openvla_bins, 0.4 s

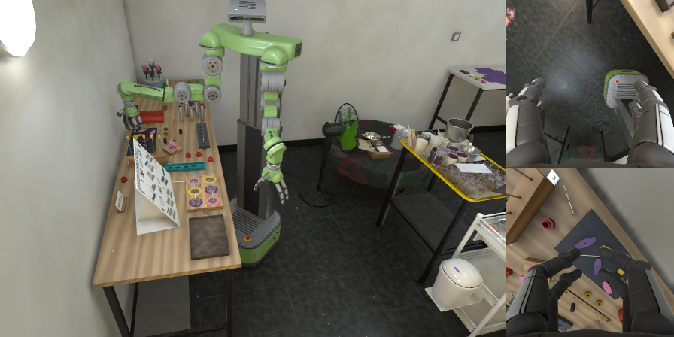R -713 -241 1947, -3 81 58, -86 -32 40, 26, tips 18 -21 147, 18 21 147, -18 21 147, -18 -21 146. L 85 115 1517, -3 81 58, -81 -36 46, 126, tips 18 74 147, 18 -74 147, -18 -74 147, -18 74 147. Base. Camera 1122, 4 -81 -58

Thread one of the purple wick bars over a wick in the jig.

140 129 192 127 138 136 53 128 128 128 128 128 128 128 128 128 128 128 128 128 128 128 128 128 128 255 128 128 128 128 128 128 128 128 128 128 128 128 128 128 128
